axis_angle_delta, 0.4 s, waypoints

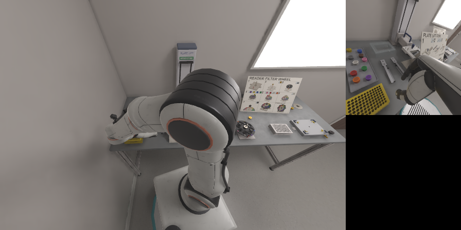R 460 172 115, 25 8 -97, 35 -94 1, 20, tips 21 38 176, 23 96 178, 8 61 105, -14 57 94, -30 56 85. Base. Camera 14 133 767, 62 -20 -76, -31 -95 0

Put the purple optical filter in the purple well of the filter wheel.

position: 4.2 1.5 0.2; rotation: 0.44 -0.84 -0.33 1.3; gripper: 2.0; thumb: 0.0 0.0 0.0; index: 0.0 0.0 0.0; middle: 0.1 0.0 0.0; ring: 0.0 0.0 0.0; little: 0.0 0.0 0.0
